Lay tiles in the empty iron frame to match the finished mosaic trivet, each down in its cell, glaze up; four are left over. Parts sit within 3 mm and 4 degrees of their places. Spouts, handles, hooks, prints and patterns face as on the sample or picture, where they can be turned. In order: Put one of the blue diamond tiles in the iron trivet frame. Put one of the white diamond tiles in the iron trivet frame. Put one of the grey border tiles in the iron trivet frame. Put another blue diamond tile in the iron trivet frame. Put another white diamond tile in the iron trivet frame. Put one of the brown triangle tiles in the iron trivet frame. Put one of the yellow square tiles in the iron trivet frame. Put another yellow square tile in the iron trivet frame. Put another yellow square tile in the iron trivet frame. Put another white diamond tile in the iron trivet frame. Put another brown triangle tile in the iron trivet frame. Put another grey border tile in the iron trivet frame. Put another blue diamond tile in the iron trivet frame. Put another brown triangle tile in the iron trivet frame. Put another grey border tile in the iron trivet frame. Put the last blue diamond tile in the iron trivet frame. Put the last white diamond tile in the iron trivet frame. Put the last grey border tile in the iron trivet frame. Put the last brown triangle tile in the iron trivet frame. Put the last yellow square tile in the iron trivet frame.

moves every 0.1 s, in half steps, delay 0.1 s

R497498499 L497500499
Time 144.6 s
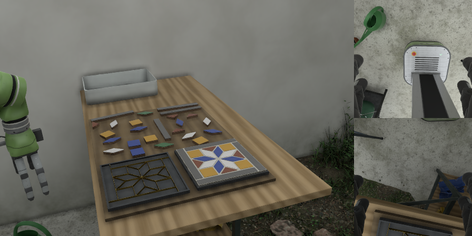C525 R398625436500600500443500582126t518426647i518574647m482574647r482426647e332588406 L322625508500600500557500418126t518574647i518426647m482426647r482574647e256590479

B501501497
B503502490
B505504480
R500500500 B508507470
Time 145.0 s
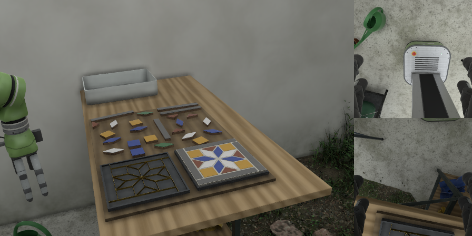C525 R398625434500600500444500583126t518426647i518574647m482574647r482426647e332588406 L324625507500600500556500417126t518574647i518426647m482426647r482574647e257590480

B511509460
B514510451
B516512443
B518514436
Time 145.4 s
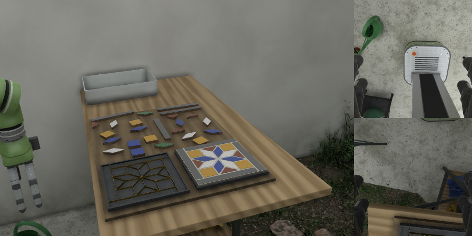C525 R400625424500600500455500589126t518426647i518574647m482574647r482426647e331588404 L335625506500600500545500411126t518574647i518426647m482426647r482574647e265590486

L500498500 B519514430
B520515426
B522516422
B523516420
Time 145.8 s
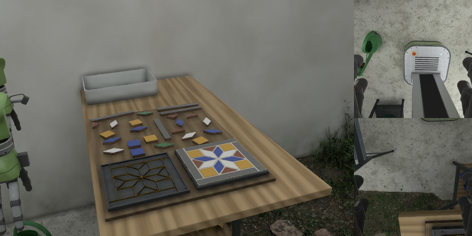C525 R400625406500600500475500597126t518426647i518574647m482574647r482426647e328588402 L354625500500600500525500403126t518574647i518426647m482426647r482574647e280590495

B523516418
B522517419
B522517420
B522516423
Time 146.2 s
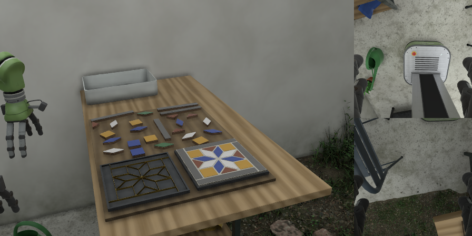C525 R396625386500600500499500600126t518426647i518574647m482574647r482426647e325588399 L374625488500600500501500400126t518574647i518426647m482426647r482574647e301590501

B520514427
B518513433
B517513439
B515512447
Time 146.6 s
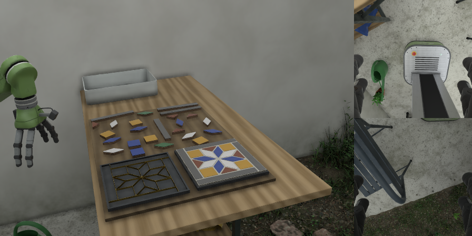C525 R388625370500600500520500598126t518426647i518574647m482574647r482426647e321588398 L388625474500600500480500402126t518574647i518426647m482426647r482574647e320590502

B512510455
B509507464
B507505474
B504503485
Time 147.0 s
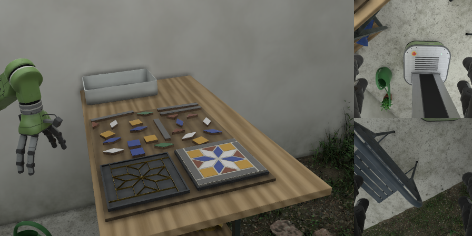C525 R382625361500600500532500595126t518426647i518574647m482574647r482426647e319588397 L395625465500600500468500405126t518574647i518426647m482426647r482574647e332590501

hold
hold
hold
hold
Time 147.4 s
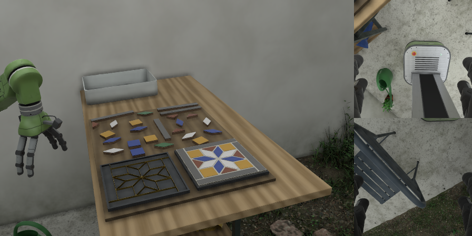C525 R381625360500600500534500594126t518426647i518574647m482574647r482426647e318588397 L396625463500600500466500406126t518574647i518426647m482426647r482574647e334590500

hold
L500500500500498500500t500499500i500501500m500501500r500499500
L503500498500490500500t500494500i500506500m500506500r500494500
L510500494500482500500t500488500i500512500m500512500r500488500
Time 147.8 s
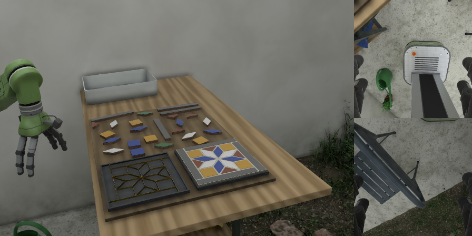C525 R381625360500600500534500594126t518426647i518574647m482574647r482426647e318588397 L396625463500600500467500405126t518573647i518427647m482427647r482573647e334590500

L520498490500472500500t500489500i500511500m500511500r500489500
L527498486500464500500t500491500i500511500m500511500r500489500
L532498483499462498500t500494500i500511500m500511500r500489500
L533498484499462498500t500495500i500511500m500511500r500489500
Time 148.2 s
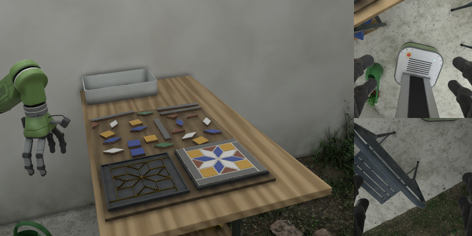C525 R381625360500600500534500594126t518426647i518574647m482574647r482426647e318588397 L402625460500600500493500400099t518558647i518444647m482444647r482556647e340590497

L532498487499462498500t500495500i500511500m500511500r500489500
L533498489500462500500t500493500i500511500m500511500r500489500
L534498493500462500500t500492500i500511500m500511500r500489500
L535498500499462498500t500492500i500511500m500511500r500489500
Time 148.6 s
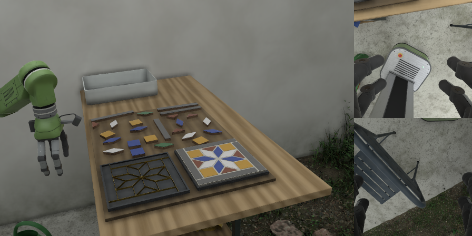C525 R381625360500600500534500594126t518426647i518574647m482574647r482426647e318588397 L409625458499600501518501402080t518551647i518456647m482456647r482544647e346590494

L535498507499462498500t500491500i500512500m500512500r500488500
L533498512499462498500t500491500i500512500m500512500r500488500
L530500519500462500500t500491500i500512500m500512500r500488500
L528498523502462499500t500489500i500512500m500512500r500488500
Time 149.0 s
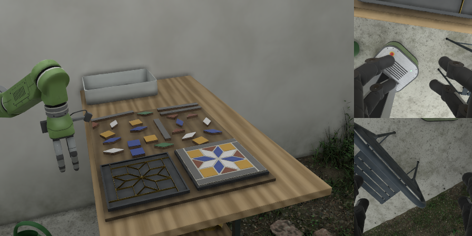C525 R381625360500600500534500594126t518426647i518574647m482574647r482426647e318588397 L416625459500600500545500410055t518540647i518470647m482470647r482531647e352590492

L524498527501462497500t500488500i500506500m500506500r500494500
L521498530499462498500t500487500i500505500m500505500r500495500
L520498532500462500500t500497499i500506499m500506499r500494499
L518498533500462500500t500489496i500519493m500519493r500481493
